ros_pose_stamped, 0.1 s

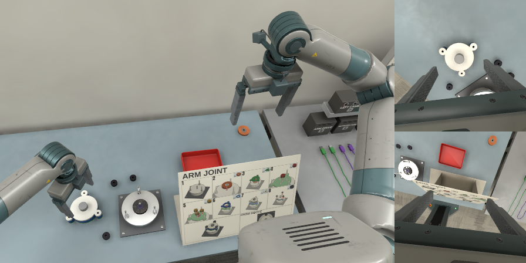R 487 -189 470, 0 0 -100, 0 -100 0, 128. L 536 348 117, 0 0 -100, 81 -58 0, 112. Base. Camera 59 170 1079, 54 -24 -80, -29 -95 9
right_pose: {position: {x: 0.4865, y: -0.1894, z: 0.4703}, orientation: {x: 1.000, y: 0.000, z: -0.001, w: 0.001}}
right_gripper: {position: 0.1280}
left_pose: {position: {x: 0.5363, y: 0.3484, z: 0.1166}, orientation: {x: 0.890, y: 0.456, z: 0.001, w: 0.001}}
left_gripper: {position: 0.1116}
base: {forward: 0.0000, left: 0.0000, turn_left: 0.000}

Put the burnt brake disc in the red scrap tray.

right_pose: {position: {x: 0.4866, y: -0.1895, z: 0.4701}, orientation: {x: 1.000, y: 0.000, z: -0.001, w: 0.001}}
left_pose: {position: {x: 0.5241, y: 0.3105, z: 0.1515}, orientation: {x: 0.890, y: 0.456, z: 0.000, w: 0.000}}
base: {forward: 0.0001, left: -0.0001, turn_left: 0.000}
